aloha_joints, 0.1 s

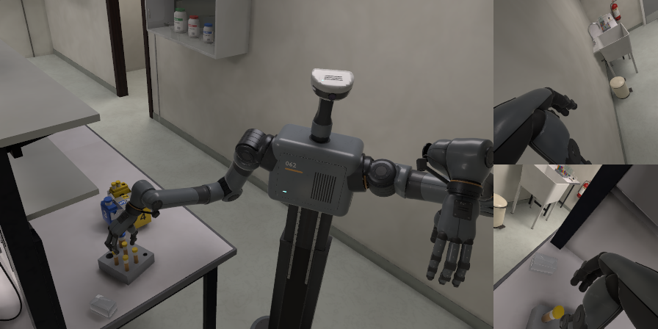R joints -19 19 37 113 27 -70 -1, 340 -605 183, -1 -2 -100, 87 -49 0, 47, tips 16 15 123, 26 78 125, 6 79 125, -13 40 66. L joints 54 92 -9 114 92 -96 39, 508 334 657, 0 0 -100, -100 0 0, 96, tips 17 13 122, 29 -106 123, 6 -107 125, -18 -107 121. Torso joints 915. Base. Camera 1228 131 1238, -81 -26 -53, -34 94 6
[0.951, 1.612, -0.161, 1.992, 1.610, -1.680, 0.679, 1.00, 0.017, 0.013, 0.122, 0.029, -0.106, 0.123, 0.006, -0.107, 0.125, -0.018, -0.107, 0.121, -0.334, 0.331, 0.653, 1.972, 0.477, -1.227, -0.015, 0.49, 0.016, 0.015, 0.123, 0.026, 0.078, 0.125, 0.006, 0.079, 0.125, -0.013, 0.040, 0.066, 0.915, 0.000, 0.000, 0.000]

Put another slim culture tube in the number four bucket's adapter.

[0.931, 1.626, -0.142, 1.996, 1.620, -1.672, 0.676, 1.00, 0.017, 0.013, 0.122, 0.029, -0.106, 0.123, 0.006, -0.107, 0.125, -0.018, -0.107, 0.121, -0.336, 0.330, 0.653, 1.977, 0.477, -1.228, -0.014, 0.49, 0.017, 0.015, 0.123, 0.027, 0.078, 0.125, 0.006, 0.078, 0.124, -0.013, 0.040, 0.066, 0.915, 0.017, 0.000, -0.043]
